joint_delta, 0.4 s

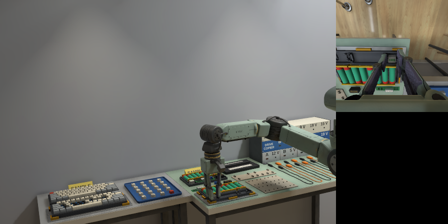R joints 9 100 -82 101 -79 96 -72, 596 336 840, 0 0 -100, 25 97 0, 25. Torso joints 561. Camera -548 1328 1453, 81 -56 -18, -58 -82 -6

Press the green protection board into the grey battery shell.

R509515516451512523448514
